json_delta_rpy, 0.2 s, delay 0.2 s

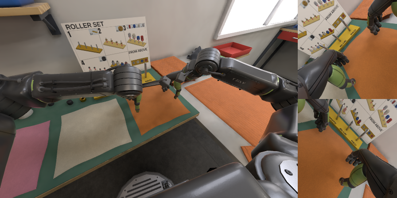R 432 -239 41, -1 0 -100, 92 39 -1, 56, tips 15 12 125, 21 82 125, 4 82 125, -12 83 122, -28 85 109. L 407 -62 45, 0 0 -100, -100 10 0, 55, tips 15 -12 125, 21 -82 125, 4 -82 125, -12 -83 122, -27 -85 109. Base. Head -17 46. Camera 98 -25 390, 67 -21 -72, -30 -96 0

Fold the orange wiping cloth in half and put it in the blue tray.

{"right": {"position": {"x": 3.7, "y": -3.3, "z": -8.8}}, "left": {"position": {"x": 0.6, "y": -0.1, "z": -8.9}}}
